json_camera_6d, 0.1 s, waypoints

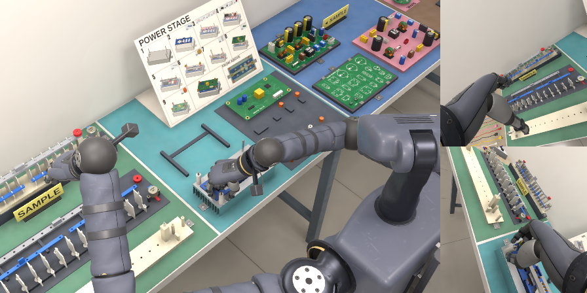R 2 135 1550, -6 63 77, -99 -13 2, 13, tips 15 28 124, 15 66 126, 7 44 67, -10 41 60, -22 40 54. L -295 87 1223, -1 66 75, 77 48 -41, 96, tips 15 12 123, 21 -106 124, 4 -106 125, -13 -107 122, -28 -104 102. Base. Camera 1333, 1 -66 -75
{"right": {"position": [0.002, 0.135, 1.550], "rotation": [-0.117, 0.766, -0.633, -0.991, -0.131, 0.025], "gripper": 0.013, "thumb": [0.015, 0.028, 0.124], "index": [0.015, 0.066, 0.126], "middle": [0.007, 0.044, 0.067], "ring": [-0.010, 0.041, 0.060], "little": [-0.022, 0.040, 0.054]}, "left": {"position": [-0.295, 0.087, 1.223], "rotation": [0.636, -0.576, 0.513, 0.771, 0.483, -0.414], "gripper": 0.096, "thumb": [0.015, 0.012, 0.123], "index": [0.021, -0.106, 0.124], "middle": [0.004, -0.106, 0.125], "ring": [-0.013, -0.107, 0.122], "little": [-0.028, -0.104, 0.102]}, "base": [0.000, 0.000, 0.000]}

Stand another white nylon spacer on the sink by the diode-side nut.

{"right": {"position": [0.002, 0.135, 1.550], "rotation": [-0.117, 0.765, -0.633, -0.991, -0.131, 0.025], "gripper": 0.012, "thumb": [0.015, 0.026, 0.124], "index": [0.015, 0.066, 0.125], "middle": [0.007, 0.042, 0.072], "ring": [-0.010, 0.040, 0.065], "little": [-0.022, 0.040, 0.057]}, "left": {"position": [-0.295, 0.087, 1.224], "rotation": [0.636, -0.576, 0.513, 0.771, 0.483, -0.414], "gripper": 0.096, "thumb": [0.015, 0.012, 0.123], "index": [0.021, -0.106, 0.124], "middle": [0.004, -0.106, 0.125], "ring": [-0.013, -0.107, 0.122], "little": [-0.028, -0.104, 0.102]}, "base": [0.000, 0.000, 0.000]}
